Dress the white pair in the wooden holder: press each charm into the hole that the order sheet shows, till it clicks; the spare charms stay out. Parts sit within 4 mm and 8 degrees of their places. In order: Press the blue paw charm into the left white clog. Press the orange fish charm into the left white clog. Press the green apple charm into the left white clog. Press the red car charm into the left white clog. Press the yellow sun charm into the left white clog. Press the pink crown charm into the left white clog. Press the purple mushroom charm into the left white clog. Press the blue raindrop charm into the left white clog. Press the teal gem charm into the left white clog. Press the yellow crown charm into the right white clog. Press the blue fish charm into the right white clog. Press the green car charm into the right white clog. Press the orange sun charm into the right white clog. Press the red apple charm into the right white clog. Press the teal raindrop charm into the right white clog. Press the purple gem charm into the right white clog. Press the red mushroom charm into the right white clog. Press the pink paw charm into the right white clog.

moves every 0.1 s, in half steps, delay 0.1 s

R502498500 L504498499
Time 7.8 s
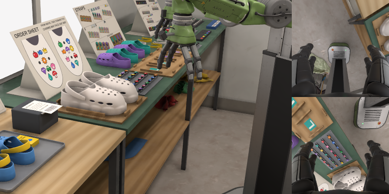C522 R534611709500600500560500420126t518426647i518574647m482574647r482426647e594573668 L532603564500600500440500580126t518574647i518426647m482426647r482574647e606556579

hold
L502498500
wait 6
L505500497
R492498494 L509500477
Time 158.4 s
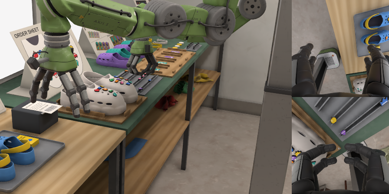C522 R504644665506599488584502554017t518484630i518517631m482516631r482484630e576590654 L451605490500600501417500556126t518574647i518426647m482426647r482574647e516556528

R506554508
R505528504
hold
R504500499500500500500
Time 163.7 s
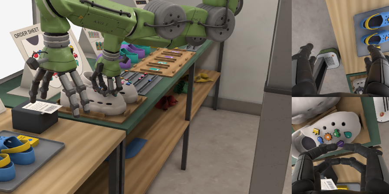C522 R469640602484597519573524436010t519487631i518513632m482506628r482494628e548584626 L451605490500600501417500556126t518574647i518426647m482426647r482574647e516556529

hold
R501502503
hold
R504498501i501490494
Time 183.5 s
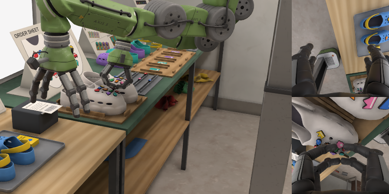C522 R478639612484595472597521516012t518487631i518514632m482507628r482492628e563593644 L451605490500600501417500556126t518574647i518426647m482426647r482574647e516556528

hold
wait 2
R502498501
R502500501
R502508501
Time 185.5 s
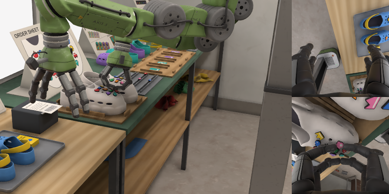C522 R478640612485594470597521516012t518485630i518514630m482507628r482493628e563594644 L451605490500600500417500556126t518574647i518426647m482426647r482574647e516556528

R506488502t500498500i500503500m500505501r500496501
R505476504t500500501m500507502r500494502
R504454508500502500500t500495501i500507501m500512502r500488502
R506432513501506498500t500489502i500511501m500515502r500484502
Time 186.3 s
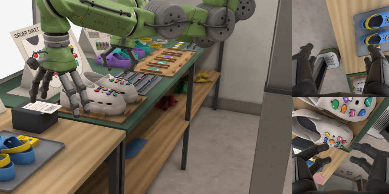C522 R480623621485596475599516502053t518466635i518535636m482533635r482467635e562590645 L451605490500600501417500556126t518574647i518426647m482426647r482574647e516556528

R523472589508534484500
R523472589508534484500
R521472588508532484500
R523474585506530483500
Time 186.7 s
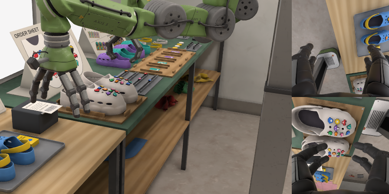C522 R485616639490598483597506479059t518464637i518538638m482537638r482463638e562586649 L451605490500600501417500556126t518574647i518426647m482426647r482574647e516556528

R521478571504522489500t500499501
R516482555503512492500
R512490532
hold
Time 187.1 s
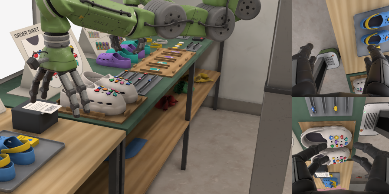C522 R488612653495599486594500466060t518463638i518538638m482537638r482463638e562580653 L451605490500600501417500556126t518574647i518426647m482426647r482574647e516556528

hold
hold
hold
hold
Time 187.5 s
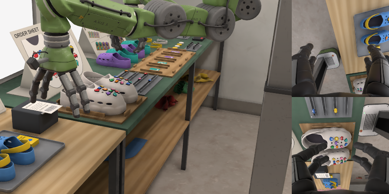C522 R488612653495599487594500466060t518462638i518538638m482537638r482463638e562580653 L451605490500600501417500556126t518574647i518426647m482426647r482574647e516556528

hold
hold
hold
hold
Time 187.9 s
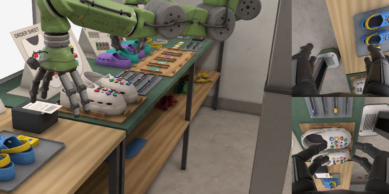C522 R488612653495599487594500466060t518462638i518538638m482537638r482463638e562579653 L451605490500600501417500556126t518574647i518426647m482426647r482574647e516556528

hold
hold
hold
hold
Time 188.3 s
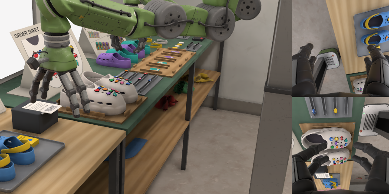C522 R488612653495599487594500466060t518462638i518538638m482537638r482463638e562580653 L451605490500600501417500556126t518574647i518426647m482426647r482574647e516556528

done
